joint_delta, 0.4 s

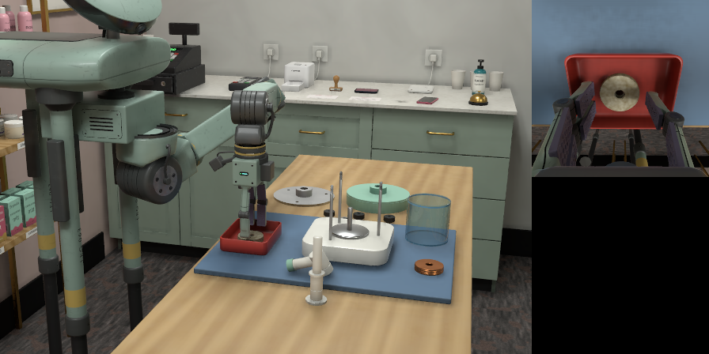R joints -64 108 59 140 55 95 98, 479 -60 53, 0 1 -100, -1 -100 -1, 64. Torso joints 602. Base. Camera 879 -1408 564, -25 93 -28, 96 26 0

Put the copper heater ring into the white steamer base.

R535551453355446577558500 T501 B500500500
